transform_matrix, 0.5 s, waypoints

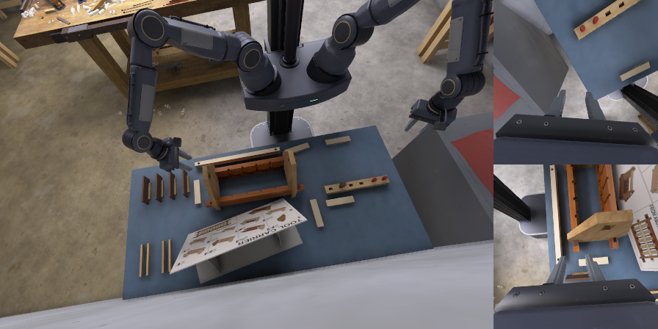R 381 -489 177, 0 40 -92, 100 -1 0, 38. L 421 357 192, 0 0 -100, -58 -82 0, 38. Base. Camera 794 -241 947, -43 -3 -90, 15 98 -10
right matrix: 0.004 1.000 0.004 0.381 0.916 -0.005 0.402 -0.489 0.402 0.003 -0.916 0.177; gripper: 0.038
left matrix: 0.817 -0.576 -0.004 0.421 -0.576 -0.817 0.000 0.357 -0.004 0.002 -1.000 0.192; gripper: 0.038
base: 0.000 0.000 0.000

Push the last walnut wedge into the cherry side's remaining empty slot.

right matrix: 0.006 1.000 0.001 0.373 0.918 -0.006 0.395 -0.374 0.395 -0.002 -0.918 0.249
left matrix: 0.817 -0.576 -0.004 0.421 -0.576 -0.817 -0.002 0.358 -0.002 0.004 -1.000 0.192
